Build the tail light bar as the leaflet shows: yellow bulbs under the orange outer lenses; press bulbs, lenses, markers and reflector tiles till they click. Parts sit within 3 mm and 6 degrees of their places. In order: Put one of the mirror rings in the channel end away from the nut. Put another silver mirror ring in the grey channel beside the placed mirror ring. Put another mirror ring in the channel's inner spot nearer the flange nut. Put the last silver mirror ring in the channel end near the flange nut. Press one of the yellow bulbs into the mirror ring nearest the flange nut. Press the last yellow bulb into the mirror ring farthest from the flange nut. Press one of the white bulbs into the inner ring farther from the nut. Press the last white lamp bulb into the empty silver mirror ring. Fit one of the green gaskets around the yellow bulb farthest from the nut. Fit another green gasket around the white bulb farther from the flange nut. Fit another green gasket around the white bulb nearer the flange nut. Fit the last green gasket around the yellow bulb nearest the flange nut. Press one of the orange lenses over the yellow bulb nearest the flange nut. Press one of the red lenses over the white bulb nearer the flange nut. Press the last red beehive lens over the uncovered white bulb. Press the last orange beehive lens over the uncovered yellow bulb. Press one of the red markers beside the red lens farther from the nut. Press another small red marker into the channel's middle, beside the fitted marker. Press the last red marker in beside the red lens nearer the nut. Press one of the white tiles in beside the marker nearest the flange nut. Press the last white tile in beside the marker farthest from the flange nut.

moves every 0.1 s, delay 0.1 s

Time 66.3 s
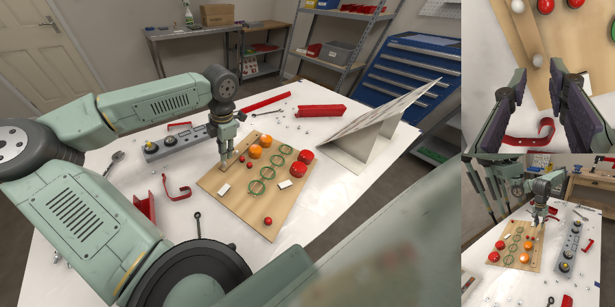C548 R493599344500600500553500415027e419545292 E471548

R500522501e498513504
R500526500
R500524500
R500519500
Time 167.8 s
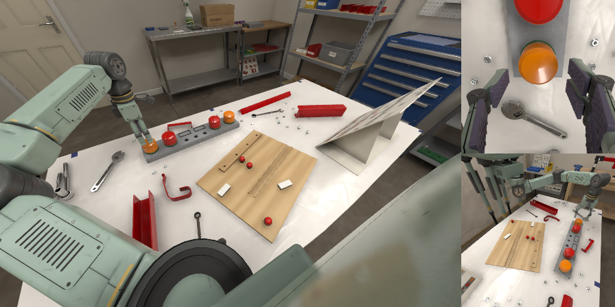C548 R414597365500600500553500415069e408554277 E471548

B499502500
B497509500
B494519500
B491527500
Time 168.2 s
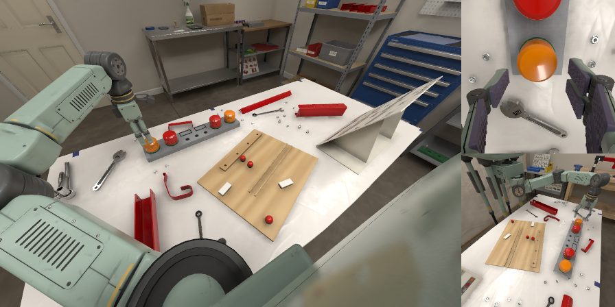C548 R414597365500600499553500415069e409554278 E471548

B490531500
B491530500
B493525500
B495516501
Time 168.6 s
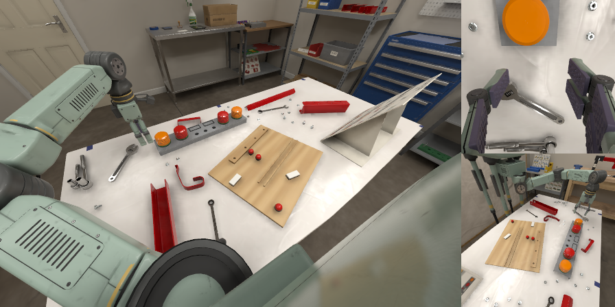C548 R414597365500600500553500415069e410554278 E471548

B498507500
hold
R501501501500500500500
hold
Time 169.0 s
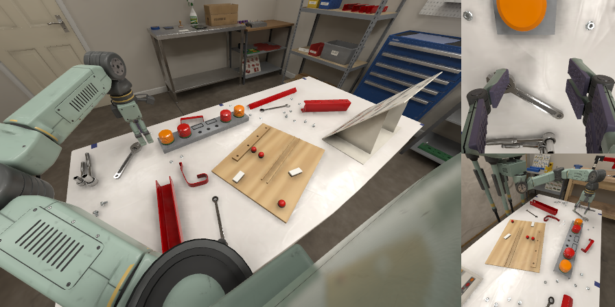C548 R414597365500600500553500415069e408554277 E471548

hold
hold
R502500499500500500468
R514500493
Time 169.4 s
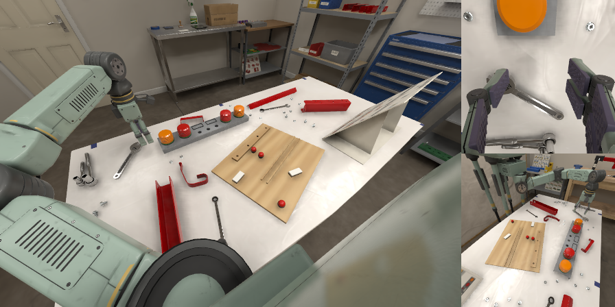C548 R414597365500600500553500415069e408554277 E471548

R527500487
R538500482
R546500478
R548501477
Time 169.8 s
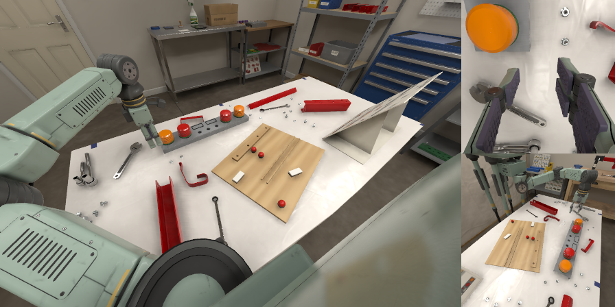C548 R427597359500600500553500415040e407553273 E471548

R549501477
R548501477
R549501476
R549500477
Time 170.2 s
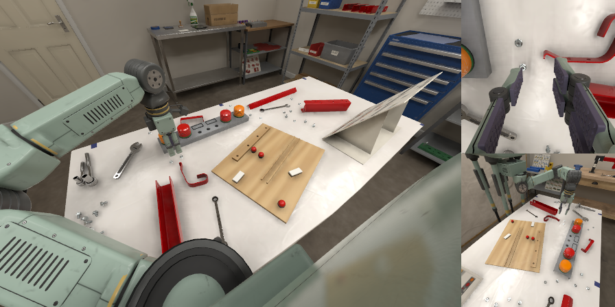C548 R448598349499600500553501415037e407551270 E471548

R549500477
R549501477
R550501476
R549501477
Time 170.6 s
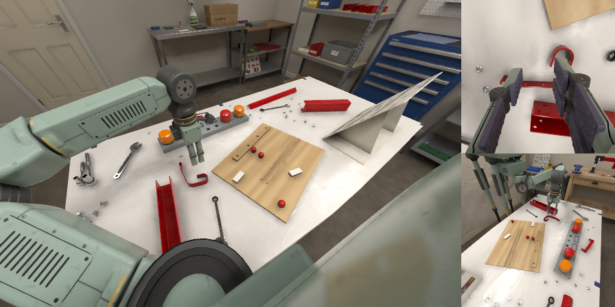C548 R470598338499600500553500415037e409547272 E471548

R549501477
R550501477e513491523
R549500477e514503532
R550500477e517502536
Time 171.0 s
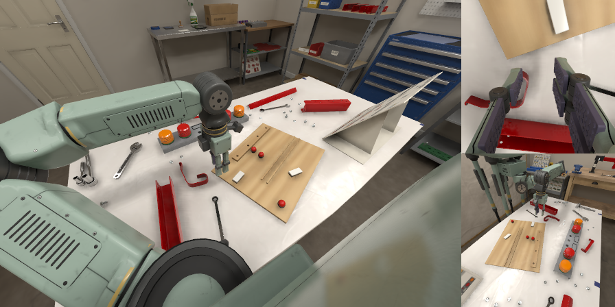C548 R492599328499600500553500415037e413542280 E471548

R549501477e522502539
R549501477e527503541
R548501478e532498539
R548500478e537501542
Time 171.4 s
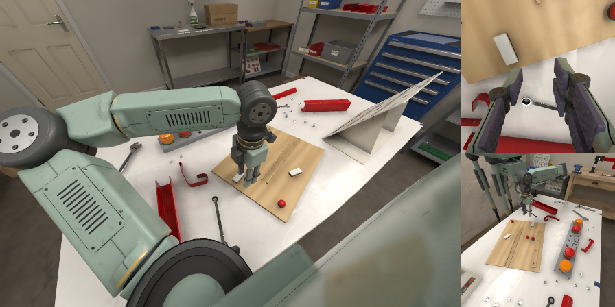C548 R513599318500600500553500415037e423543297 E471548

R548500477e542502541
R544502479e543507538
R537501483e538504529
R530502486e532499520
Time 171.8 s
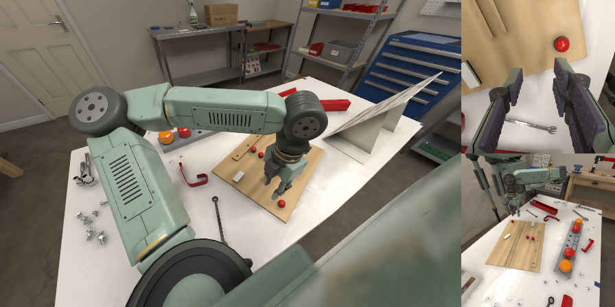C548 R533599308500600500553500415037e441543314 E471548

R521503490
R511502495
hold
hold
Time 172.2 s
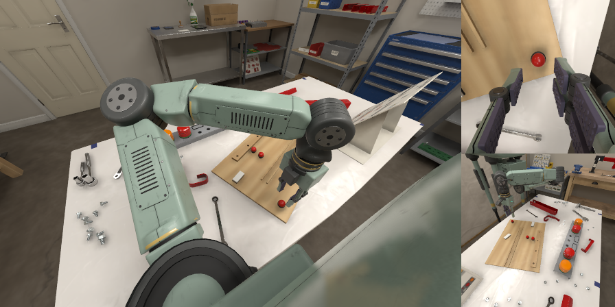C548 R541600305500600500553500415037e451542320 E471548

hold
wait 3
R499500501
hold
hold
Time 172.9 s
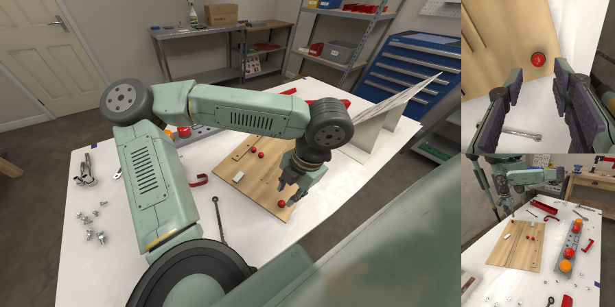C548 R540600305500600500553499415037e451542320 E471548

hold
R500511500
R501522499
R501526499
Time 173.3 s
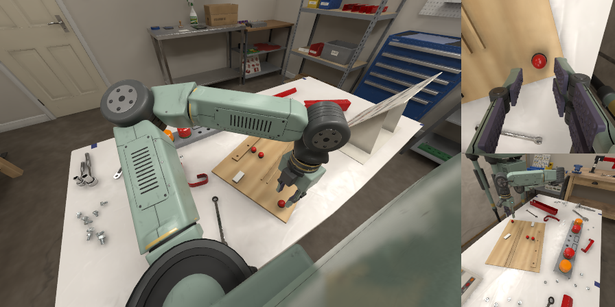C548 R540604305500600499553499415037e451543321 E471548

R500523500
R500519500
R500514499
hold
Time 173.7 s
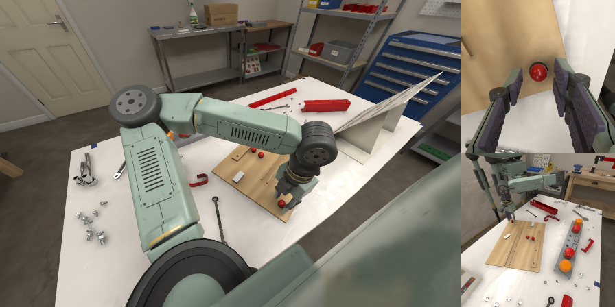C548 R541613305500600499553499415037e452546322 E471548

R500501500
hold
hold
R500500500500500500463
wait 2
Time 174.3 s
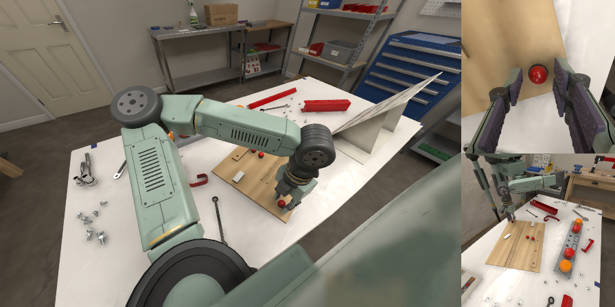C548 R541614305500600500553499415036e452547323 E471548

hold
hold
hold
hold
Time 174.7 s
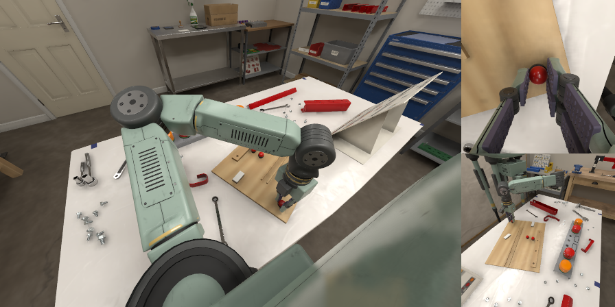C548 R541614305500600500553499415020e452547323 E471548

hold
R500494500
R499483500
R497471503
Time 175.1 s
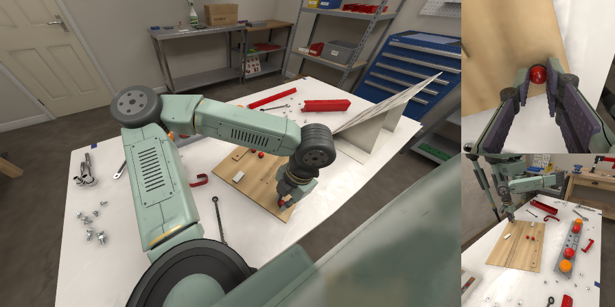C548 R541613305500600500553499415019e452546322 E471548

R494462507
R487465515e486496490
R477476527e477506488
R469489535e471512486
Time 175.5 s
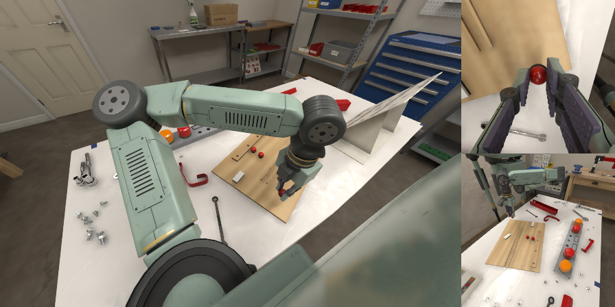C548 R537599308501600500553500415019e447543319 E471548

R467496538e471514485
R466500538e474514485
R465501540e476515486
R465501540
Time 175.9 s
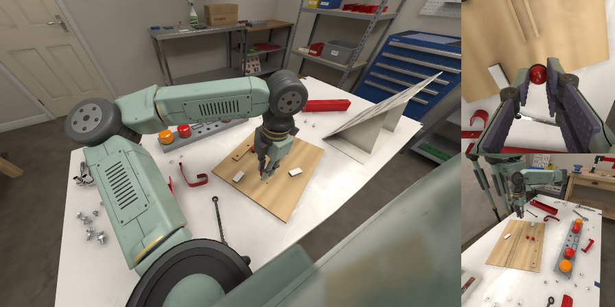C548 R524595324501600499553499415019e435549312 E471548

R466501539e483501484
R465501539e486492482
R465500539e489495486
R466500539e491504492
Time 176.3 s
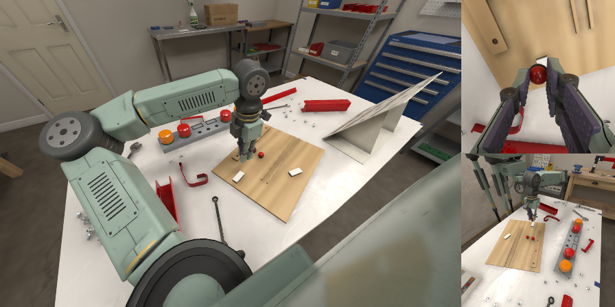C548 R508596341501600499553499415019e427551305 E471548

R466501539
R466501539
R465500540
R466501539e501497500
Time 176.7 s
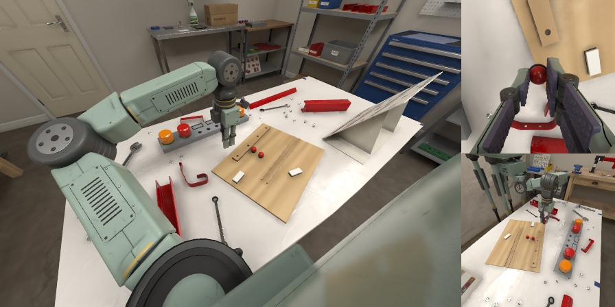C548 R493595358501600499553499415019e424553303 E471548

R467501538e504489500
R467500538
R466500540
R466502539
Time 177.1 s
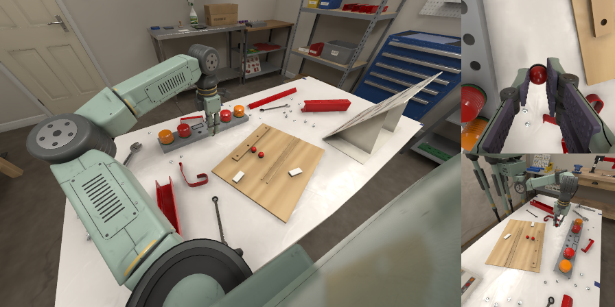C548 R478595375501600499553499415019e425551304 E471548

R467504538
R472510533
R481520523
R489525514
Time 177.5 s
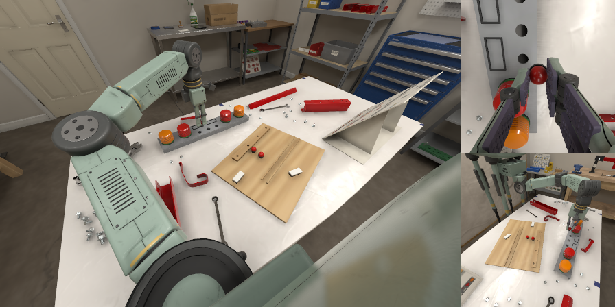C548 R464597391501600499553499415019e430553309 E471548

R497524506
R500517501
hold
hold
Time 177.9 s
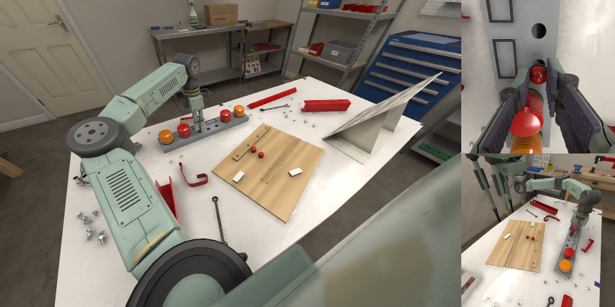C548 R461607395500600500553500415019e430558311 E471548

hold
R501503500
R501506500
R501506500
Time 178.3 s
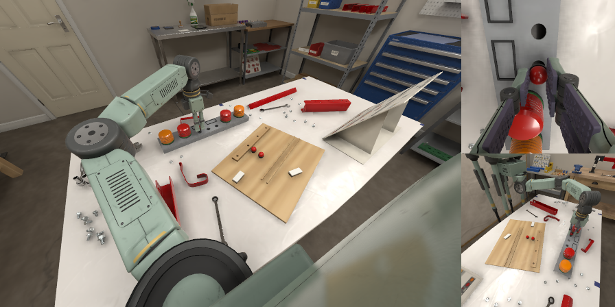C548 R461608395500600500553500415019e430558311 E471548

R500505500
R500504500
R500504500
hold
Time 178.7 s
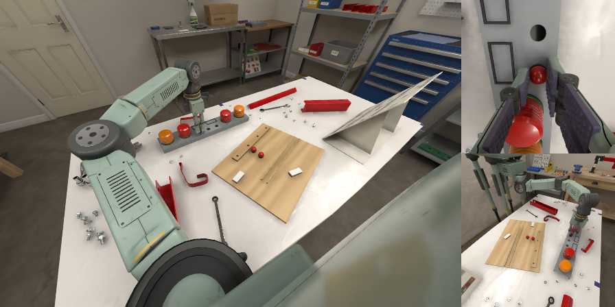C548 R461610394500600500553500415019e429560311 E471548

R500501500
hold
hold
R500505500
R500509500
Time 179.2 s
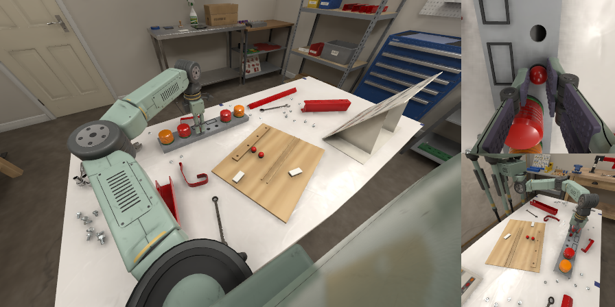C548 R461611395500600500553500415019e429560311 E471548

R500509500
R500509500
hold
R500508500
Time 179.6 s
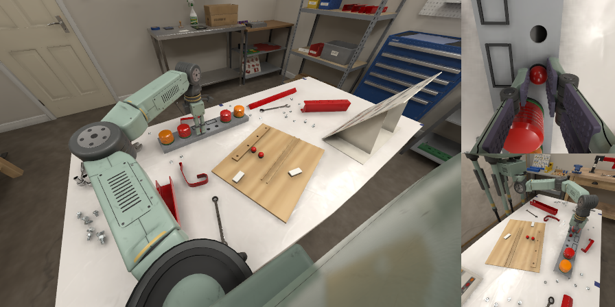C548 R461612395500600500553500415019e429561311 E471548

R500503500
R500499500
R500497500
hold
hold
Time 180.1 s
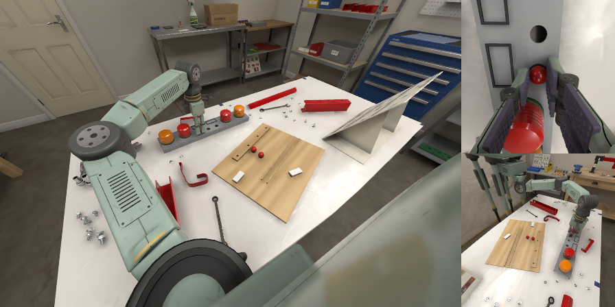C548 R461612394500600500553500415019e429560311 E471548

R500497500500500500517
hold
hold
hold
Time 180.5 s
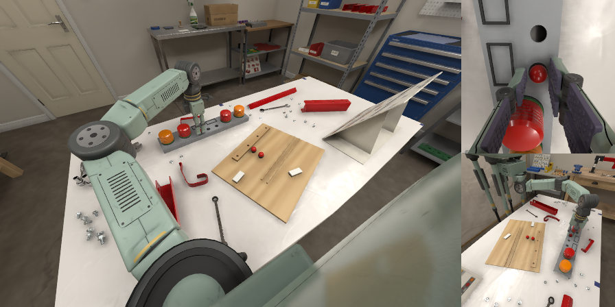C548 R461611395500600500553500415030e429560311 E471548

hold
hold
R500494500
R500483500
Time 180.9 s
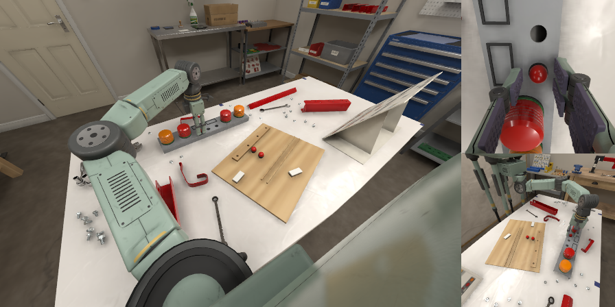C548 R461611395500600500553500415037e429560311 E471548

R507475496500501500500
R518473490500503500500
R530479484500506500500
R540491479500508500500
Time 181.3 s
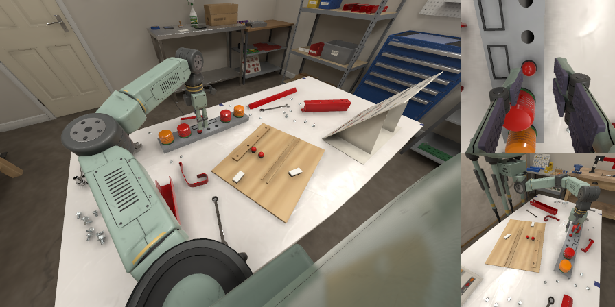C548 R467600392500600500551500414037e430555310 E471548

R545498476500509500500
R546500476500510500500
R546500476499511500500
R548500476499512499500
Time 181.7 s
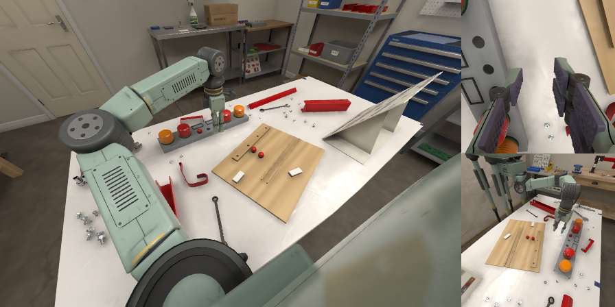C548 R486599381500600501538501407037e431553310 E471548

R547500476500512499500
R546500476500511500500
R546500476499511500500
R546500476499511499500
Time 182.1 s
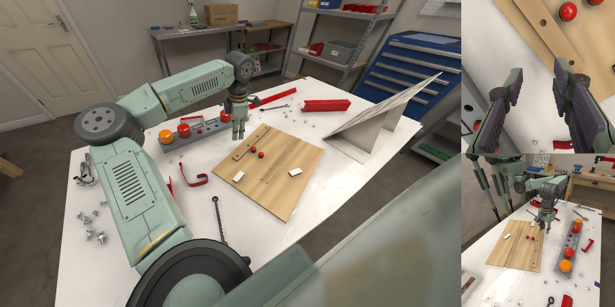C548 R507599371499600501521501402037e436552314 E471548

R543500478500509499500
R538500480500507500500
R531501483500506500500
R523502488499505499500
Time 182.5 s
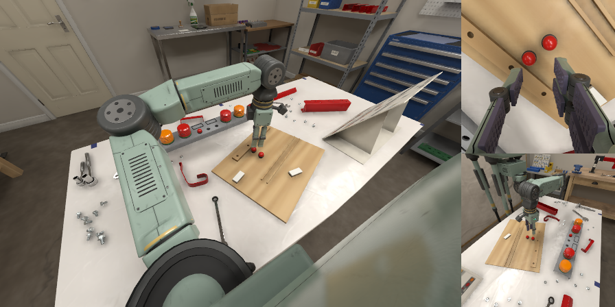C548 R525599361499600501507501400037e445550320 E471548

R516502492499503499500
hold
hold
R499500500
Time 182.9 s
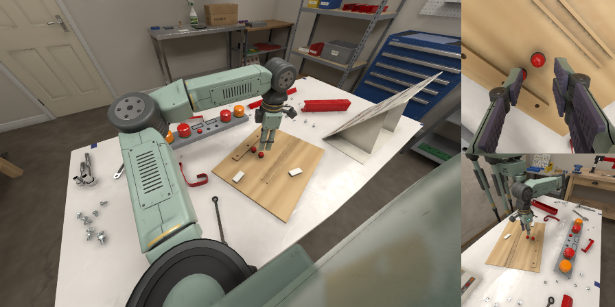C548 R531600358500600500504500400037e449550322 E471548

hold
R500506500
R500517500
R500525500
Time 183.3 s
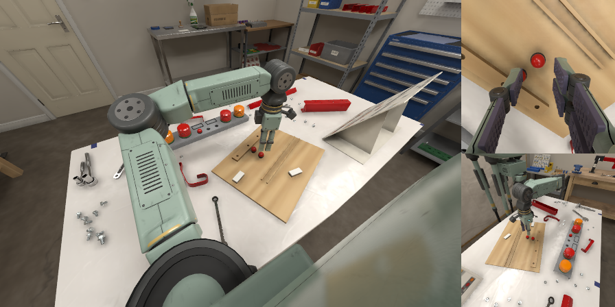C548 R531602358500600500504500400037e448551322 E471548

R500526500
R500521500
R500516500
R500511500e499510502
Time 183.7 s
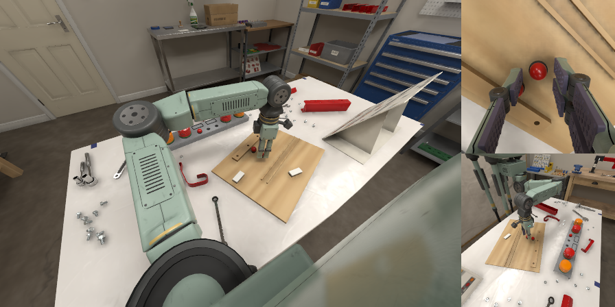C548 R531612358500600500504500400037e448555323 E471548

Re499506501
hold
hold
R500500500500500500463
hold
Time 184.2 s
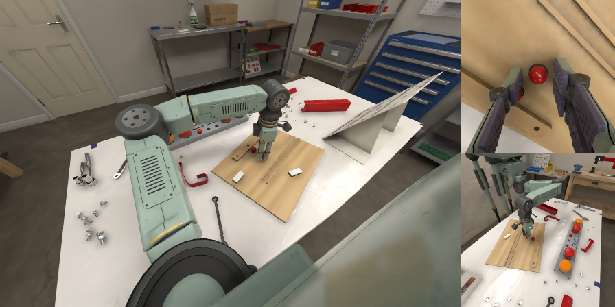C548 R531614358500600500504500400037e447558324 E471548

hold
hold
hold
hold
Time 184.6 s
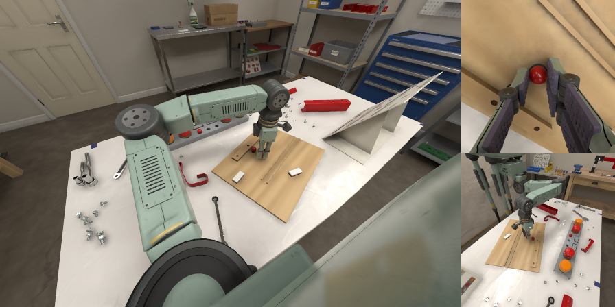C548 R531614358500600500504500400021e447558324 E471548

hold
hold
R500494500
R500483500
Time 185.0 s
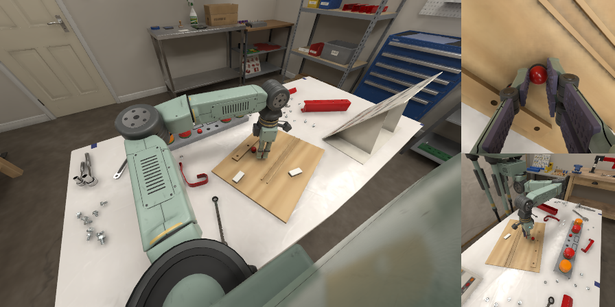C548 R531614358500600500504500400020e447558324 E471548

R497471502500499500500
R493463505500497500500
R484464512500495500500
R472475520500493501500
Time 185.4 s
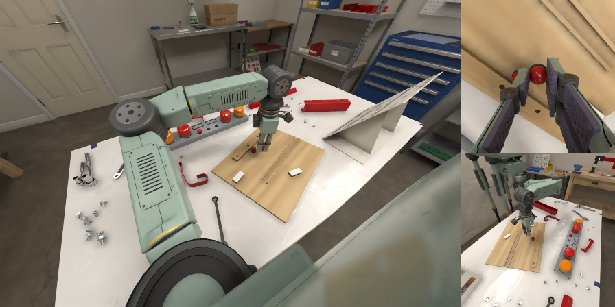C548 R529603359501600500506500400020e447552322 E471548

R463488526500491501500
R460496529500490500500
R458500530500489500500
R457501530500489500500
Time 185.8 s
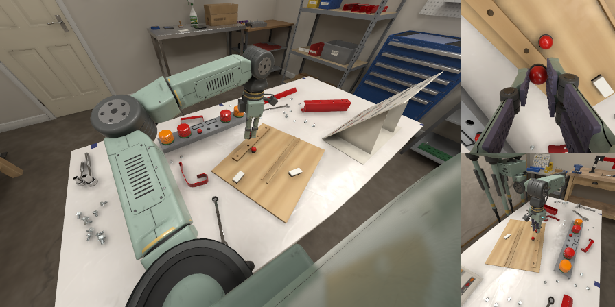C548 R515596370500600500519500402020e442550318 E471548

R458501529501489501500
R459500529501490501500
R459500530500490501500
R459501529500490500500
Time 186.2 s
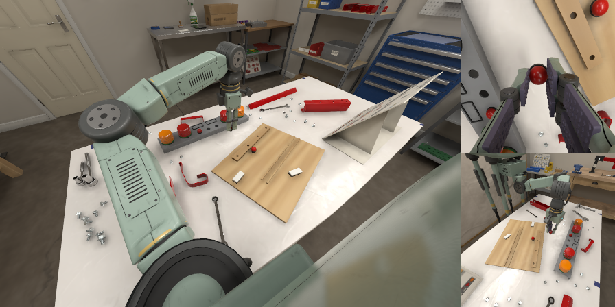C548 R496596383500600500534500406020e438551316 E471548

R460501529501490500500
R458502530501490501500
R466510525501492501500
R477520517501495501500
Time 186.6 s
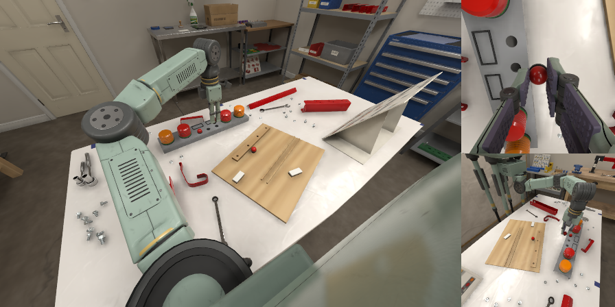C548 R478596396500600499548499412020e439552316 E471548

R487525509501497501500
R496523504
R500516501
hold
